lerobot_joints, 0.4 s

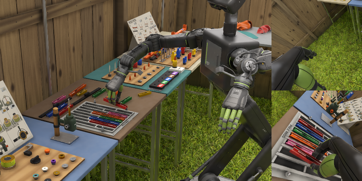R joints 72 47 -83 93 66 -48 12, 558 -175 870, 5 -6 -100, 79 61 0, 14, tips 15 32 124, 24 61 125, 6 61 125, -10 42 56, -22 41 51. L joints 48 129 -51 127 81 -55 58, 290 529 1058, 0 0 -100, -76 -65 0, 96, tips 15 12 123, 21 -106 124, 4 -106 125, -13 -107 122, -28 -104 102. Torso joints 411. Base. Camera 1011 1728 1753, -26 -88 -39, -96 28 1
{"right_j1.pos": 71.7, "right_j2.pos": 47.0, "right_j3.pos": -82.9, "right_j4.pos": 93.4, "right_j5.pos": 65.9, "right_j6.pos": -48.4, "right_j7.pos": 11.8, "right_grip.pos": 14, "right_thumb_x.pos": 15.1, "right_thumb_y.pos": 32.1, "right_thumb_z.pos": 124.1, "right_index_x.pos": 23.8, "right_index_y.pos": 60.5, "right_index_z.pos": 125.4, "right_middle_x.pos": 6.3, "right_middle_y.pos": 60.8, "right_middle_z.pos": 125.4, "right_ring_x.pos": -10.0, "right_ring_y.pos": 42.3, "right_ring_z.pos": 56.1, "right_little_x.pos": -21.6, "right_little_y.pos": 41.3, "right_little_z.pos": 51.2, "left_j1.pos": 48.1, "left_j2.pos": 128.6, "left_j3.pos": -50.6, "left_j4.pos": 126.7, "left_j5.pos": 80.9, "left_j6.pos": -55.0, "left_j7.pos": 58.4, "left_grip.pos": 100, "left_thumb_x.pos": 15.1, "left_thumb_y.pos": 12.0, "left_thumb_z.pos": 123.1, "left_index_x.pos": 21.1, "left_index_y.pos": -105.6, "left_index_z.pos": 124.2, "left_middle_x.pos": 4.0, "left_middle_y.pos": -106.2, "left_middle_z.pos": 125.3, "left_ring_x.pos": -12.5, "left_ring_y.pos": -106.9, "left_ring_z.pos": 121.5, "left_little_x.pos": -28.1, "left_little_y.pos": -104.4, "left_little_z.pos": 102.2, "t1.pos": 410.8, "forward.pos": 0.0, "left.pos": 0.0, "turn_left.pos": 0.0}

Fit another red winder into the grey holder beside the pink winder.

{"right_j1.pos": 70.6, "right_j2.pos": 44.2, "right_j3.pos": -83.3, "right_j4.pos": 89.9, "right_j5.pos": 73.1, "right_j6.pos": -45.8, "right_j7.pos": -2.4, "right_grip.pos": 0, "right_thumb_x.pos": 16.2, "right_thumb_y.pos": 43.3, "right_thumb_z.pos": 121.1, "right_index_x.pos": 22.8, "right_index_y.pos": 54.2, "right_index_z.pos": 123.5, "right_middle_x.pos": 6.0, "right_middle_y.pos": 55.3, "right_middle_z.pos": 123.3, "right_ring_x.pos": -10.5, "right_ring_y.pos": 41.8, "right_ring_z.pos": 56.5, "right_little_x.pos": -20.9, "right_little_y.pos": 40.5, "right_little_z.pos": 52.0, "left_j1.pos": 48.1, "left_j2.pos": 128.6, "left_j3.pos": -50.6, "left_j4.pos": 126.7, "left_j5.pos": 81.0, "left_j6.pos": -55.0, "left_j7.pos": 58.3, "left_grip.pos": 100, "left_thumb_x.pos": 15.0, "left_thumb_y.pos": 12.0, "left_thumb_z.pos": 123.1, "left_index_x.pos": 21.1, "left_index_y.pos": -105.6, "left_index_z.pos": 124.2, "left_middle_x.pos": 3.9, "left_middle_y.pos": -106.2, "left_middle_z.pos": 125.3, "left_ring_x.pos": -12.6, "left_ring_y.pos": -106.9, "left_ring_z.pos": 121.5, "left_little_x.pos": -28.2, "left_little_y.pos": -104.4, "left_little_z.pos": 102.2, "t1.pos": 410.8, "forward.pos": -0.1, "left.pos": 0.0, "turn_left.pos": 0.0}
